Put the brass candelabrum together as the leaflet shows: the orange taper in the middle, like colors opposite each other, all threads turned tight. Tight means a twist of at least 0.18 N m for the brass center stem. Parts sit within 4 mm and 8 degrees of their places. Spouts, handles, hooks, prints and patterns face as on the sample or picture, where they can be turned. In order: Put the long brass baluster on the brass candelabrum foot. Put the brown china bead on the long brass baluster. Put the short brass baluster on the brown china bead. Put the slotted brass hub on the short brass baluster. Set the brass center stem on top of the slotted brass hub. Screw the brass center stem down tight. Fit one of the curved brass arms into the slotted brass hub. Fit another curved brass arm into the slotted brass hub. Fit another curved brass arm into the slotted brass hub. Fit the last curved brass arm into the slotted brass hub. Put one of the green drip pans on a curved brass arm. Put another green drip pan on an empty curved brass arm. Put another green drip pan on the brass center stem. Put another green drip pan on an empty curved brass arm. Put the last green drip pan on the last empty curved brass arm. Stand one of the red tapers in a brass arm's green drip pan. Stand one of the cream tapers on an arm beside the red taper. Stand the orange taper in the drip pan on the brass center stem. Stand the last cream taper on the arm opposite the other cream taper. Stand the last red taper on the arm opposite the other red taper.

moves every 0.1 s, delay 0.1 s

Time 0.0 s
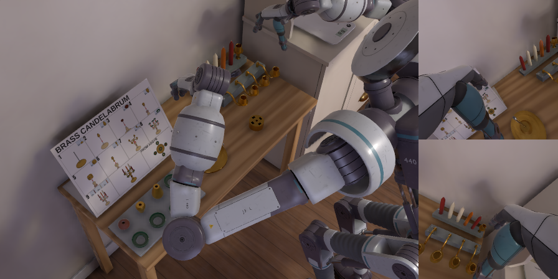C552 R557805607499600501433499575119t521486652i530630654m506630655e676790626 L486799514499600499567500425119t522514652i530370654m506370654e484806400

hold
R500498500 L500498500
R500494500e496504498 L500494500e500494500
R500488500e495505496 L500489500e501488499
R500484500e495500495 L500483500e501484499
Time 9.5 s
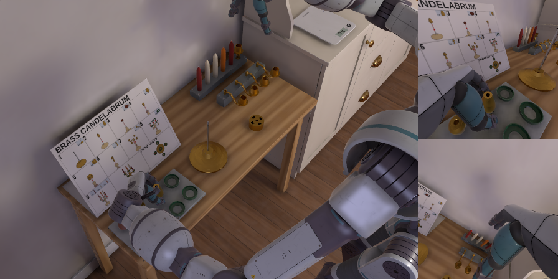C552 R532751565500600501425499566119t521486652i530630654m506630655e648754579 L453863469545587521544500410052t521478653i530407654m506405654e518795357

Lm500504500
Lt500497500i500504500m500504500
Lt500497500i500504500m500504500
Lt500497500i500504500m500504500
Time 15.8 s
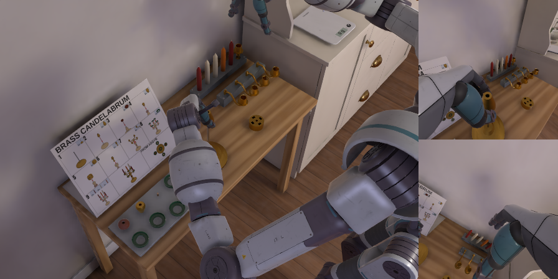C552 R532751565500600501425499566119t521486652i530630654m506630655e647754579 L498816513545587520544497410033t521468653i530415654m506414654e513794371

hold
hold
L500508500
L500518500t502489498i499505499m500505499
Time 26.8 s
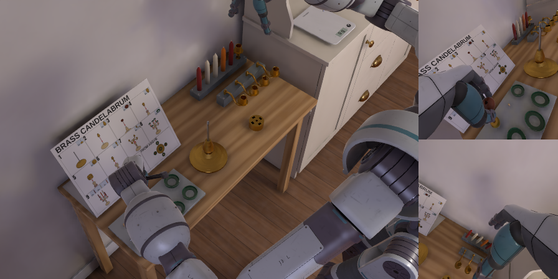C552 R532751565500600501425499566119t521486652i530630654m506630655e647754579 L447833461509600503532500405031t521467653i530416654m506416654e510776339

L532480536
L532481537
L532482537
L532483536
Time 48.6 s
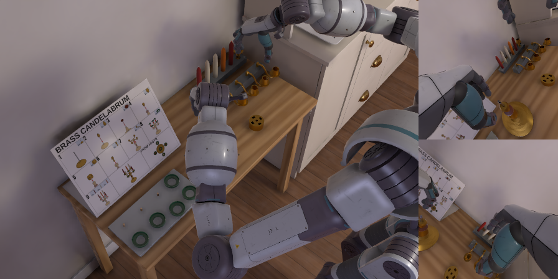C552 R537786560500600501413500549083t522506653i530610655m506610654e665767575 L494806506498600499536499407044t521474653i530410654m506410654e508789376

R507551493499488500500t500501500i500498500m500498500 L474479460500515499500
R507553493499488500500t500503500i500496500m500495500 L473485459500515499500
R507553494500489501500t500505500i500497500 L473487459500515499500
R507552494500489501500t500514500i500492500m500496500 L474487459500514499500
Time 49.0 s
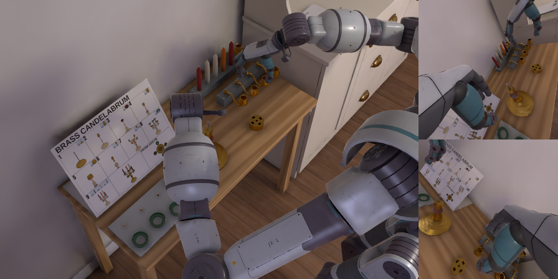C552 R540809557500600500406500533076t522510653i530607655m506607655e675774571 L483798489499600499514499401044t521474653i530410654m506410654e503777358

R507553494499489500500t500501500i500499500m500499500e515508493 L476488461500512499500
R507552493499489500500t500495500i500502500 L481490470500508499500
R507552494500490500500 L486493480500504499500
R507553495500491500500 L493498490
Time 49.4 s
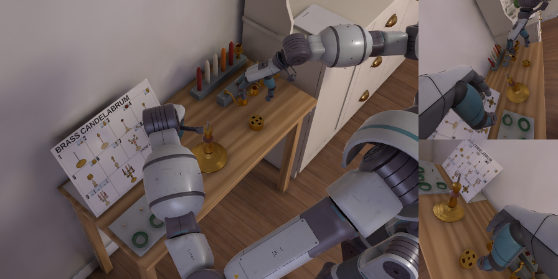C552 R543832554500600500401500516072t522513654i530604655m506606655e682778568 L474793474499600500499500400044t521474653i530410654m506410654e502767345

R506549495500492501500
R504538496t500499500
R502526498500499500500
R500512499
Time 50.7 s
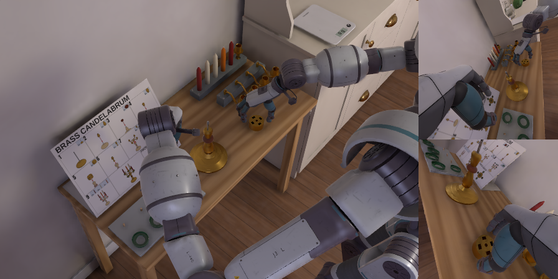C552 R545861554501600499400501507075t521511654i530605655m506606654e683787561 L473793473500600500498500400044t521474653i530410654m506410654e502766343

R500508500
hold
hold
hold
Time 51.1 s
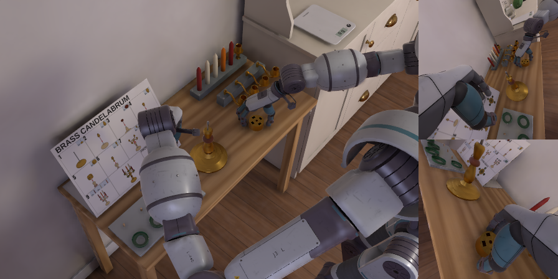C552 R545866553500600499400500507075t521511654i530605655m506606654e682788560 L473793473500600500498500400044t521474653i530410654m506410654e502766343

Rt500501500i500499500m500498500
Rt500504500i500496500m500495500
hold
Rt500504500i500496500m500495500
Rt500504500i500495500m500495500
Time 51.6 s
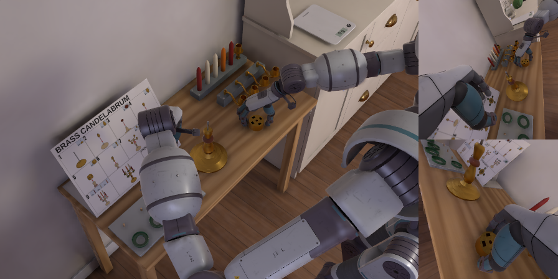C552 R545866553500600500400500507068t522514654i530602655m506601655e682788560 L473792473500600500498500400044t521474653i530410654m506410654e502766343

Ri500495500m500495500
Rt500503500i500495500m500495500
Rt500504500i500495500m500495500
Rt500504500i500494500m500495500
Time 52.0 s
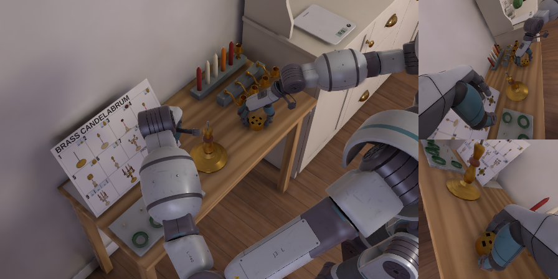C552 R545866553500600500400500507058t522517654i530596655m506595655e682788560 L473792473500600500498500400044t521474653i530410654m506410654e502766343

Rt500504500i500498500m500495500
Rt500499500i500500499m500499500
Rt500510499i500493499m500498499
Rt501520497i500487498m500495498
Rt502528495i500482497m500492498
Rt502526495m500492498
Rt502527494i499481496m500490497
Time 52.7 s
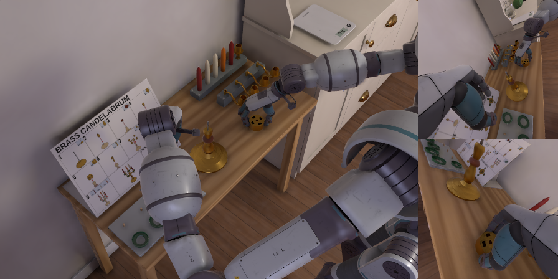C552 R545866553500600500400500507051t521521653i530593655m506591654e682788560 L473792473500600500498500400044t521474653i530410654m506410654e502766343

hold
Rm500491498
hold
R500498500
R499492500
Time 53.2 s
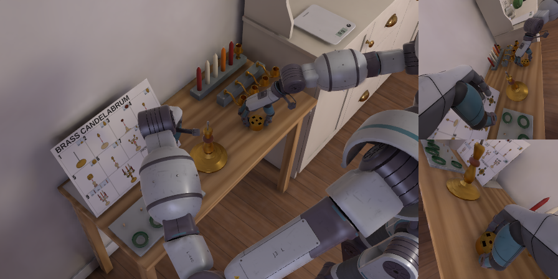C552 R545866553500600499400500507051t521521653i529593655m505591654e682788560 L473792473500600500498500400044t521474653i530410654m506410654e502766343

R498484499
R491473494500498500500 L500500500
R484465489500497500500
R475459484500496500500
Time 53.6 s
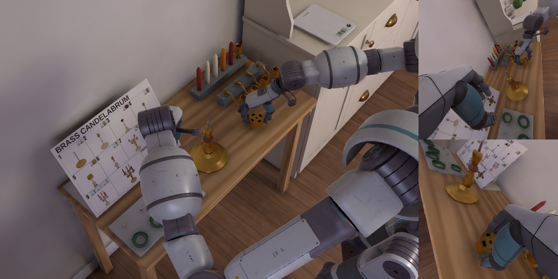C552 R543859552500600499400500506051t521521653i529593655m505591654e682786562 L473792473500600500498500400044t521474653i530410654m506410654e502766343

R471460479500494500500
R467460478500493500500
R466461477500493500500
R466462476500493500500e460492504
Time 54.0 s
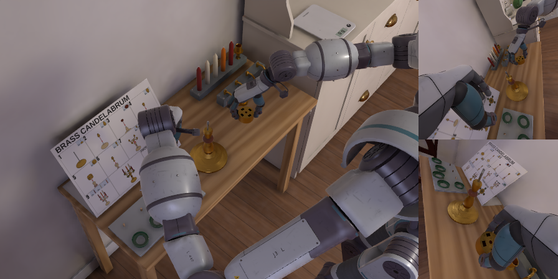C552 R531842544500600500400500498051t521521653i529593655m505591654e670784564 L473793473500600500498500400044t521474653i530410654m506410654e502766343

R466464476500493500500e459491503
R465464476500494500500e458492500
R464466475499494500500e457492498
R464466476500494500500
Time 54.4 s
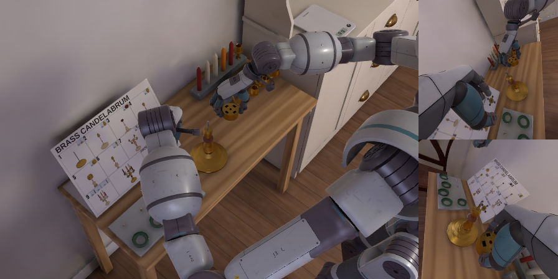C552 R516826534500600500401500488051t521521653i529593655m505591654e652781565 L473793473500600500498500400044t521474653i530410654m506410654e502766343

R465467476500494500500
R468471477500495501500
R473478481500497501500
R483490489
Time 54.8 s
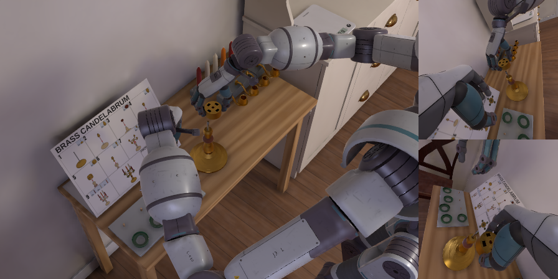C552 R500812523500600500402500479051t521521653i529593655m505591654e633777563 L472793473500600500498500400044t521474653i530410654m506410654e502766343

R493500495
hold
R500500500
hold
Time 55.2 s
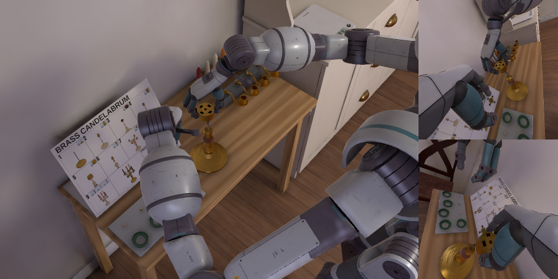C552 R496811520500600500402500478051t521521653i529593655m505591654e628777561 L473793473500600500498500400044t521474653i530410654m506410654e502766343

R500500500500499500500
hold
hold
R502498495499500499500
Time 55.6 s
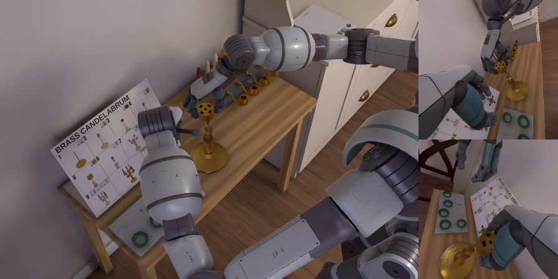C552 R496811520500600500403500477051t521521653i529593655m505591654e628777561 L473793473500600500498500400044t521474653i530410654m506410654e502766343

R504498489498500498500
R504499488
R503501491499500499500
R502502494
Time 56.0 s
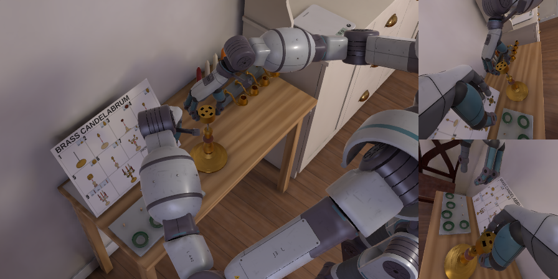C552 R497810517501600498403501477051t521521653i529593655m505591654e627777560 L473793473500600500498500400044t521474653i530410654m506410654e502766343

R502504496
R501503497
hold
hold
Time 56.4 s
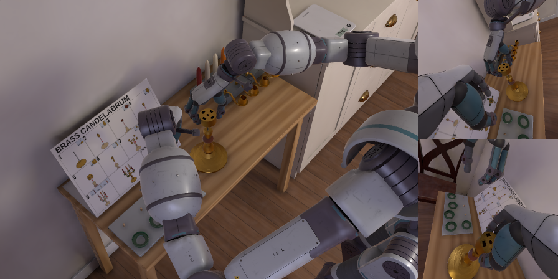C552 R498812515502600497403501477051t521521653i529593655m505591654e627778560 L473793473500600500498500400044t521474653i530410654m506410654e502766343

hold
hold
R500502501
R500504501
R500504500
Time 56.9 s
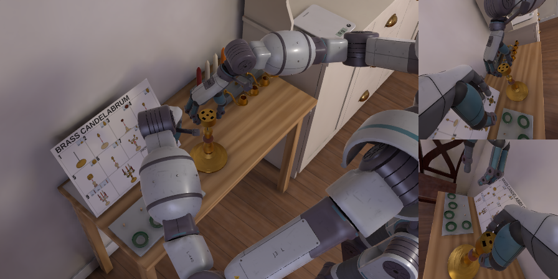C552 R498812515502600497403501477051t521521653i529593655m505591654e627778560 L473793473500600500498500400044t521474653i530410654m506410654e502766343

R500504500
R500504500
R500504500
hold
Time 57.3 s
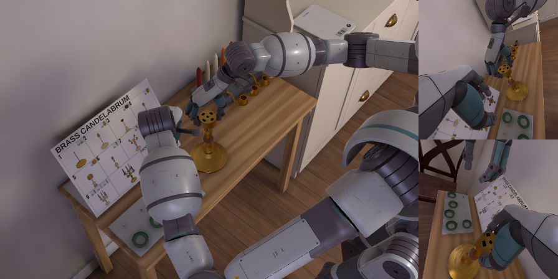C552 R498814515502600497403501477051t521521653i529593655m505591654e628779559 L473793473500600500498500400044t521474653i530410654m506410654e502766343

R500500500
hold
hold
R500507500
R500514500
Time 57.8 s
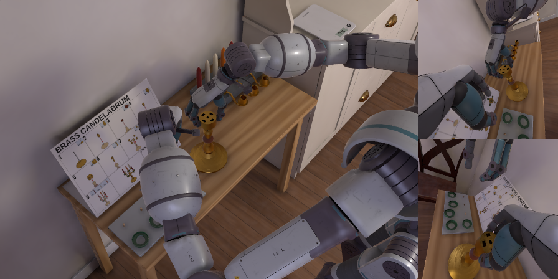C552 R498815515502600497403501477051t521521653i529593655m505591654e628779559 L473792473500600500498500400044t521474653i530410654m506410654e502766343

R500518500
R500515500
R500511500
R500507500
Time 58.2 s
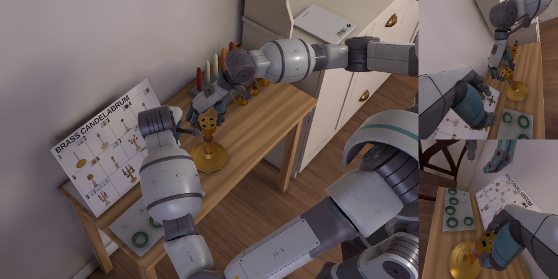C552 R498822515502600497403502477051t521521653i529593655m505591654e629782557 L473793473500600500498500400044t521474653i530410654m506410654e502766343

hold
hold
R500502500t501520497i500486498m501493498
Rt500507499i500495499m500498499
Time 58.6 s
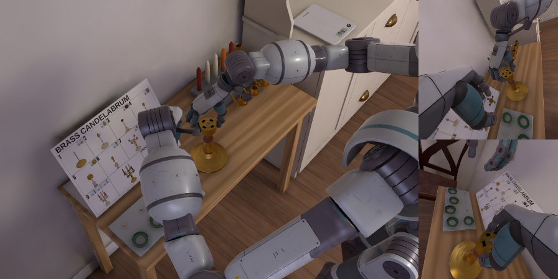C552 R498824515502600497403501477051t521521653i529593655m505591654e629783557 L473793473500600500498500400044t521474653i530410654m506410654e502766343

Rt500499500i500501500m500501500
hold
Ri500501500m500501500
Rt501500500i500501500m500501500
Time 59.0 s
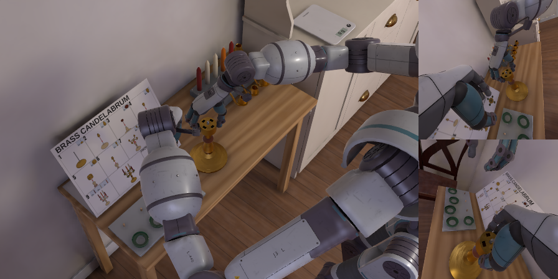C552 R498824515502600497403501477054t521519653i530594655m505592654e629783557 L473793473500600500498500400044t521474653i530410654m506410654e502766343

Rt500498500i500503500m500503500
Rt500494500i500507500m500509500
Rt500493500i500507500m500509500
Rt500496500
Rt500499500
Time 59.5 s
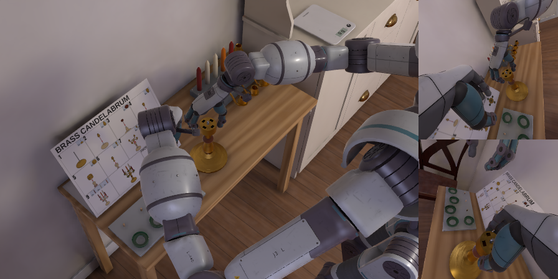C552 R498824515502600497403501477066t521514653i530601655m505600654e629783557 L473793473500600500498500400044t521474653i530410654m506410654e502766343

Rt500501500m501500500
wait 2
R500493501
R499484501e498492506
R499475501e496488508
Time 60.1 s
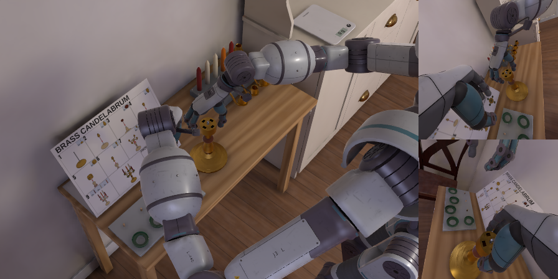C552 R498823515502600497403501477069t521513653i530602655m506602654e629783557 L473793473500600500498500400044t521474653i530410654m506410654e502766343

R500471500
R500475500
R499482501
R500491501
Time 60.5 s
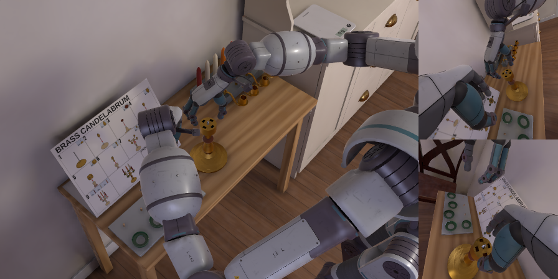C552 R498812515502600498403501477069t521513653i530602655m506602654e627778560 L473792473500600500498500400044t521474653i530410654m506410654e502766343

hold
hold
hold
hold
Rt500497501i499504501m500494498
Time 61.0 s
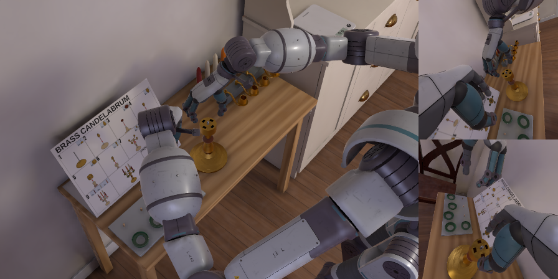C552 R498810515502600497403501477069t521513653i530602655m506602654e627777560 L473793473500600500498500400044t521474653i530410654m506410654e502766343

Rt500489501i497512501m500478487
Rt500483501i494521500m501461467
Rt500480499i493520498m502461452
Rt500483497m502476455
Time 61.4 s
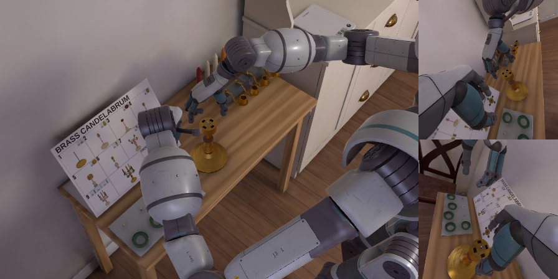C552 R498810515502600497403501477074t521503654i527616656m506578640e627777560 L473793473500600500498500400044t521474653i530410654m506410654e502766343

Ri497506498
Ri499503499
Rm500500496
hold
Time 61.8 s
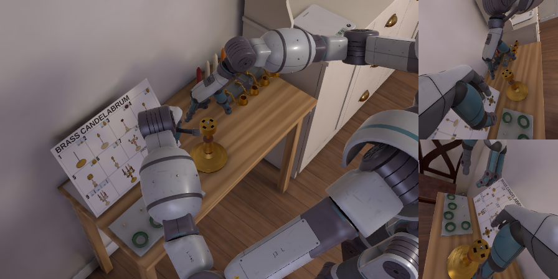C552 R498810515502600497403501477085t521486652i521629653m508554594e627777560 L473793473500600500498500400044t521474653i530410654m506410654e502766343

hold
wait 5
R502501510499501500500t500510502i500497501
R505502522499502500500t500513502i500493502
R509503536500506500500t500515502i500490502
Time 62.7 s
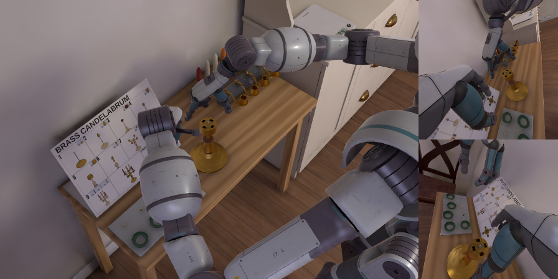C552 R498810518502600497402501478080t521491653i521628653m508555593e628777561 L473793473500600500498500400044t521474653i530410654m506410654e502766343

R512504546501510500500t500512500i500490501
R513504551500512500500t500510500i500490500
R513503551500513500500t500509500i500491500
R512502552501514500500t500510500i500490500e523494511
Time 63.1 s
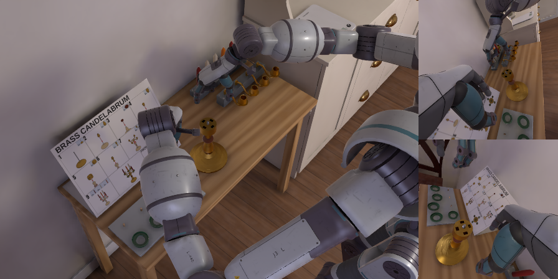C552 R503811538502600496400501493058t521506653i521614655m508555593e637776565 L473793473500600500498500400044t521474653i530410654m506410654e502766343

R512503552501515500500t500511500i500490500e522493510
R513503552501515500500t500509500i500490500
R513502552501516500500t500509500i500490500
R513503552501516500500t500508500i500490500
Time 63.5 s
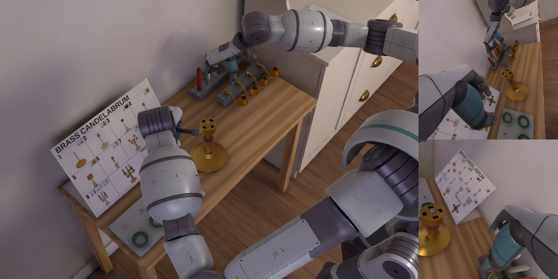C552 R509812561501600497401501516040t521518654i521602655m508555593e647774569 L473792473500600500498500400044t521474653i530410654m506410654e502766343

R513504552501516500500t500497500i500498500
R513504552501516500500t500504499i500493499m500500498
R513504552502516500500t500499500i500498500m501500500
R513504552502516500500t500504500i500495500e508495504
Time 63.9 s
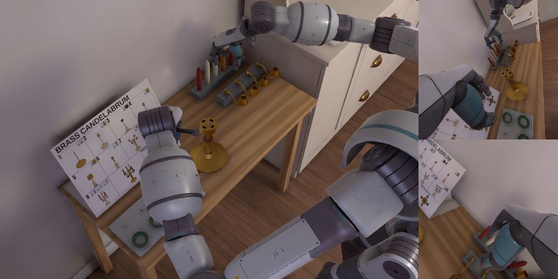C552 R514814581500600497407501537034t521521654i522595655m508554593e653773571 L473793473500600500498500400044t521474653i530410654m506410654e502766343

R512506551501516500500t500504500i500496500m500500501e506495504
R512507551501516500500t501514498i502485498m500500497
R512509551501516500500t500502500i500499500m499500500
R512509551502515500500t500498500m500500501
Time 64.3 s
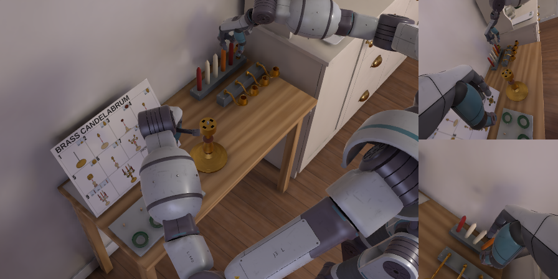C552 R521817607499600498420501561018t522531653i523584654m509554591e655771572 L473793473500600500498500400044t521474653i530410654m506410654e502766343

R512512551502515500500
R512515550501514500500
R511519548501513500500e492498500
R510524544502512499500
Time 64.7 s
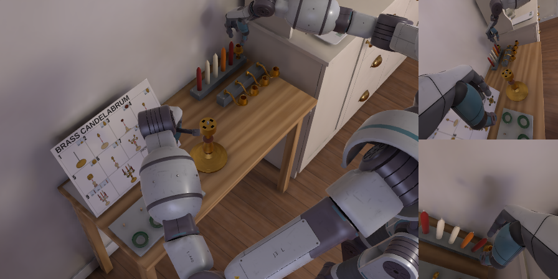C552 R527822629499600498435501576026t521526653i522590655m509554593e654771572 L473793473500600500498500400044t521474653i530410654m506410654e502766343

R508529537502510499500
R505529522501506500500
R502523509
R500513501
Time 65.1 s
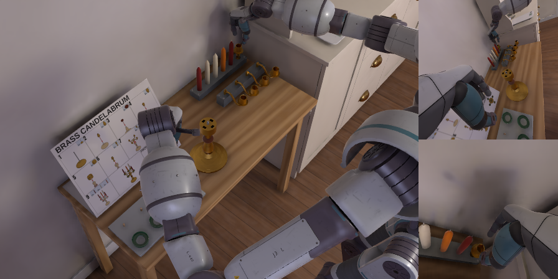C552 R530834642500600499445501584026t521526653i522590655m509554593e649772571 L473793473500600500498500400044t521474653i530410654m506410654e502766343

R500504499
hold
hold
hold
